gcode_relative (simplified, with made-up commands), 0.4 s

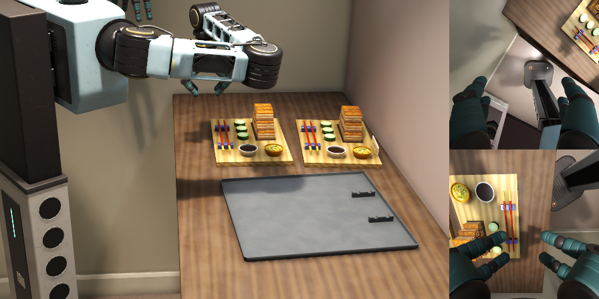R 385 -88 159, 2 0 -100, -81 59 -2, 44, tips 19 -30 114, 19 30 114, -19 30 114, -19 -30 114. L 348 219 335, 0 0 -100, 0 -100 0, 112, tips 19 66 131, 19 -66 131, -19 -66 131, -19 66 131. Base. Camera -676 -1403 789, 59 69 -43, 76 -65 2

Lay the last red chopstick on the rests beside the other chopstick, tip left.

T1 G91 G1 X-0.3 Y-0.2 Z0.0 A0.0 B0.0 C0.0 S43.8
